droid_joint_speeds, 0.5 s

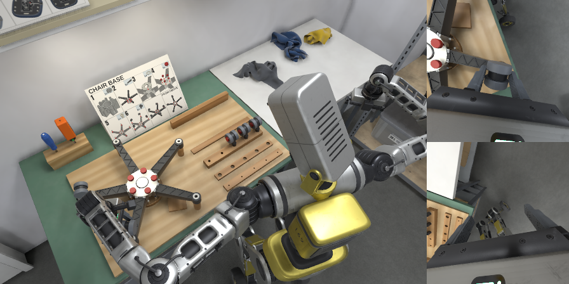R joints 134 89 -109 122 -76 110 -110, 300 -380 257, 0 0 -100, -57 -82 0, 110. L joints 73 120 -76 93 109 -98 -133, 160 583 187, -7 -24 -97, -95 30 -1, 49. Torso joints 377. Base. Camera -231 401 1124, 55 -18 -81, -31 -95 -1

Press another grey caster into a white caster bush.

[0.00, -0.01, 0.00, 0.00, 0.00, 0.00, 0.01, 0.00, 0.00, -0.01, -0.12, 0.02, -0.02, 0.13, -0.02, 0.64, 0.000, 0.000, 0.000, 0.000]
